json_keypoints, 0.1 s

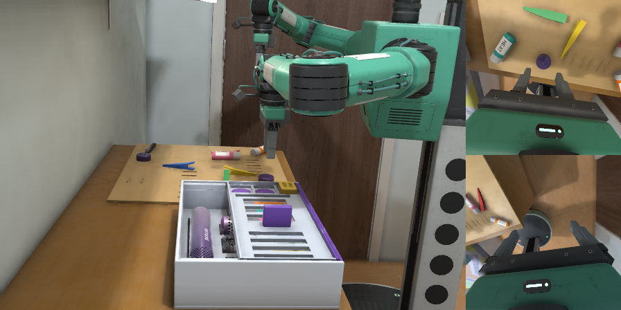R 458 -253 242, 0 0 -100, 0 -100 0, 110. L 389 223 93, 0 0 -100, 20 -98 0, 52. Base. Camera 338 1509 448, 11 -95 -28, -99 -12 5
{"right": {"points": [457.5, -252.7, 361.9, 458.0, -187.8, 241.8, 458.1, -317.8, 241.9]}, "left": {"points": [389.3, 223.5, 213.0, 396.6, 187.6, 93.1, 382.3, 258.5, 92.8]}, "base": [0.0, 0.0, 0.000]}

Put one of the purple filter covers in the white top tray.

{"right": {"points": [457.4, -252.9, 361.9, 457.9, -187.9, 241.9, 458.0, -317.9, 241.9]}, "left": {"points": [389.1, 223.4, 208.1, 396.6, 187.9, 88.2, 382.3, 258.8, 88.1]}}
